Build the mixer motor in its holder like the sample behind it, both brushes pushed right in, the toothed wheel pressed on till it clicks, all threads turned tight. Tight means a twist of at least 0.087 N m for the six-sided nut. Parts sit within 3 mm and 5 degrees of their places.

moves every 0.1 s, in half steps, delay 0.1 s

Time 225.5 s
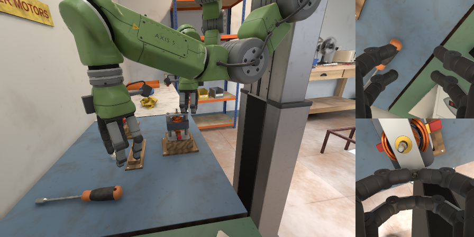C521 R509551395500600500529500596006t519490631i518511630m482505630r482495630e543504463 L466547328500600500562500422045t518530646i518469647m482470646r482530647e537505351

R502506500500518500500
hold
hold
R502504500500506498500t500512493i501480486m500482488r500518488
R502502498500510498500t500504498i500492496m500493497r500507497
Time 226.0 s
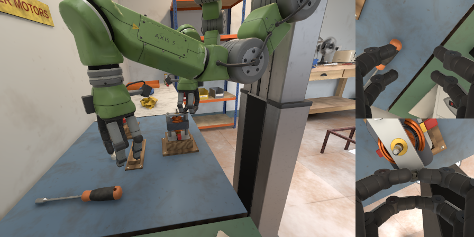C521 R509551395500600500538501592006t519490631i518511630m482505630r482495630e542505463 L466547328500600500562500422045t518530646i518469647m482470646r482530647e537505351

R502500500t500499500i500500501m500500501r500500501
Rt500498500i500501500m500501500r500499500
Rt500498500i500503500m500501499r500499499
Rt500497500i500504500m500502499r500498499
R502500500t500495500i500506500m500506499r500493499
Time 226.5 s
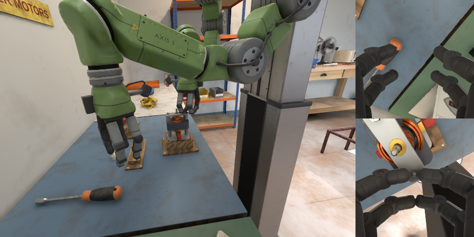C521 R509551395500600500541500591010t519487631i518513631m482508631r482493630e542505462 L466547328500600500562500422045t518530646i518469647m482470646r482530647e537505351

Rm500508500r500491500
R504500504500482500500t500499499i500502500m500506500r500494500
R505500511500436500500i500499500
R505500515500408502500t500507499i500495500m500495500r500505500
R503498512500416502500m500495500r500505500
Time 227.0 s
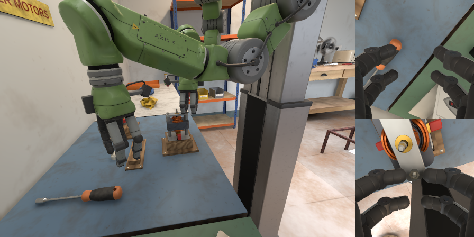C521 R510551396500600500503500600014t519486630i518515631m482514631r482486630e543503464 L466547328500600500562500422045t518530646i518469647m482470646r482530647e537504351

R501498508500440500500t500505500i500495500m500495500
R499500506500472500500t500503500i500495500m500495500r500505500
Rt500498500i500495500m500495500r500505500
R502500502500500500500t500498500i500500499m500495500
Rt500503498i500494497m500495497r500504497
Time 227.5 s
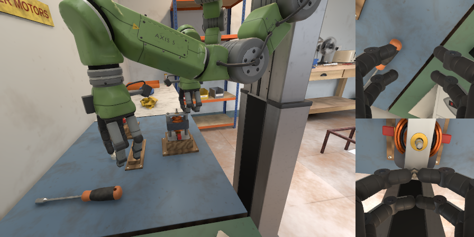C521 R510551398500600500476500597006t519489630i518510631m482507631r482493631e544501465 L466547328500600500562500422045t518530646i518469647m482470646r482530647e537504351

hold
R500500498r500504497
Rt500504498i500494497m500496497
Rt500504498i500492496m500495497r500505497
R500502500t500505498m500494497r500506497
R500504500t500505497i500491495m500493496r500507496
R500506500
Rt500506497i500489494m500492495r500508496
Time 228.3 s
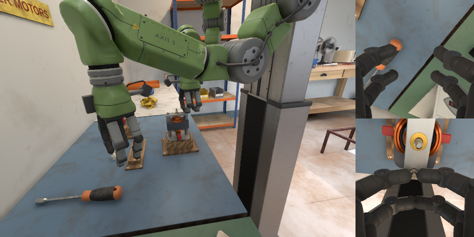C521 R510551397500600500476500597005t519490630i518510630m482506630r482494629e544502465 L466546328500600500562500422045t518530646i518469647m482470646r482530647e537504351

Rt500507497i500488494m500491495r500509495
hold
Rt500508496i500487493m500490493r500510494
Ri500486492m500489493r500511494
hold
Rt500509495i500484491m500488492r500512493
R500506500
Rt500510494i500483490m500486491r500513491
Rt500511494i500482489m500485490r500514491
hold
Rt500512493i500481488m500484489r500515490
Ri500480487m500484488r500516489
hold
Rt500513492i500478486m500482487r500517488
hold
Rt500514491i500477485m500481486r500518487
Ri500476484m500481485r500519486
R500506500500506498500
R500506498500520498500t500515490i500475483m500479484r500520485
R500506496502534500500
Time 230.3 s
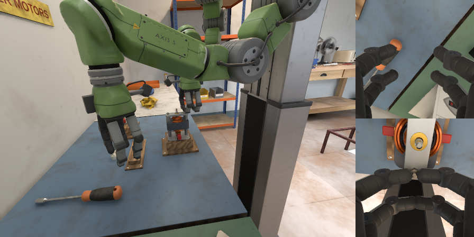C521 R510551397500600499479501598005t519490630i518511630m482505629r482495629e544502465 L466546328500600500562500422045t518530646i518469647m482470646r482530647e537505351

R501506494502538500500
R501506494500540498500
R502506496500540498500
R502506496500540498500
R503506494500540498500t499516489i500474481
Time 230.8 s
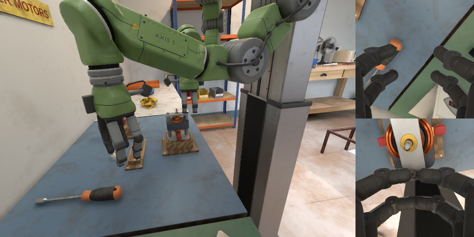C521 R510551396499600500513500599006t519490630i518511631m482505629r482495629e543504464 L466547328500600500562500422045t518530646i518469647m482470646r482530647e537505351

R502506496500536498500
R502506498500528498500
R504506498500518498500
hold
hold
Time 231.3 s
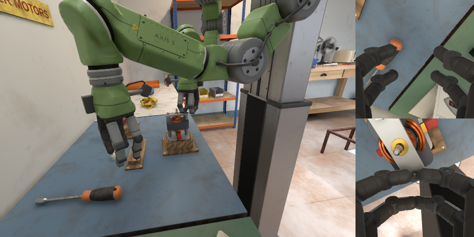C521 R509551395500600500537501593006t518490631i518511631m482505629r482495629e542505463 L466547328500600500562500422045t518530646i518469647m482470646r482530647e537505351

R504504500500504498500t501514490i500477484m500482486r500518487
R504502498502508498500t500506496i500489494m500492495r500508495
R504500498502508500500t500499500i500499500m500499500r500501500
R504500500500504500500i500501500m500501500r500499500
Rt500498500i500502500m500501500r500498500
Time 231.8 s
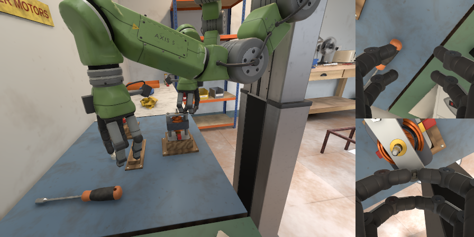C521 R509551395500600500541500591006t518489631i518511631m482506630r482494630e542505462 L466547328500600500562500422045t518530646i518469647m482470646r482530647e537505351

Rt500497500i500503500m500502499r500498499
Rt500495500i500505500m500504500r500496500
Ri500505500m500509500r500492501
Ri500503500m500508501
hold
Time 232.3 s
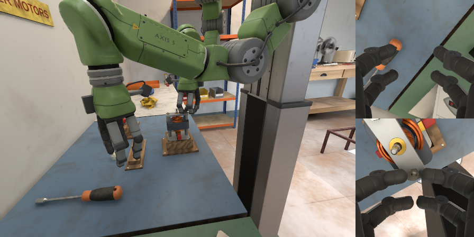C521 R509551395500600500541500591016t518484631i518516631m482512630r482488630e542505462 L466547328500600500562500422045t518530646i518469647m482470646r482530647e537504351

Re498512498 Le498510500
R502488500r500498500 L497502508
R500472502r500499500 L490508519
R488454517 L479516536
R475448536 L467528553
